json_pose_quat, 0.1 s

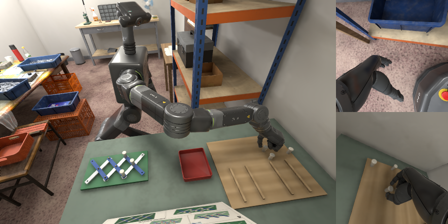R 643 -436 883, 0 0 -100, 96 -30 0, 14, tips 15 27 124, 15 68 125, 7 43 74, -10 40 66, -21 39 60. L 103 400 347, -26 -48 -84, -57 -62 54, 96, tips 15 12 123, 21 -106 124, 4 -106 125, -13 -107 122, -28 -104 102. Base. Camera 223 -848 1472, -2 76 -65, 100 -3 -6
{"right": {"position": [0.643, -0.436, 0.883], "rotation": [0.001, -0.805, -0.593, 0.000], "gripper": 0.014, "thumb": [0.015, 0.027, 0.124], "index": [0.015, 0.068, 0.125], "middle": [0.007, 0.043, 0.074], "ring": [-0.010, 0.040, 0.066], "little": [-0.021, 0.039, 0.060]}, "left": {"position": [0.103, 0.400, 0.347], "rotation": [0.281, 0.900, -0.330, -0.044], "gripper": 0.096, "thumb": [0.015, 0.012, 0.123], "index": [0.021, -0.106, 0.124], "middle": [0.004, -0.106, 0.125], "ring": [-0.013, -0.107, 0.122], "little": [-0.028, -0.104, 0.102]}, "base": [0.000, 0.000, 0.000]}

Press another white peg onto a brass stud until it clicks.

{"right": {"position": [0.643, -0.436, 0.875], "rotation": [0.000, -0.805, -0.593, 0.000], "thumb": [0.015, 0.026, 0.125], "index": [0.015, 0.067, 0.125], "ring": [-0.010, 0.040, 0.065], "little": [-0.022, 0.039, 0.060]}}
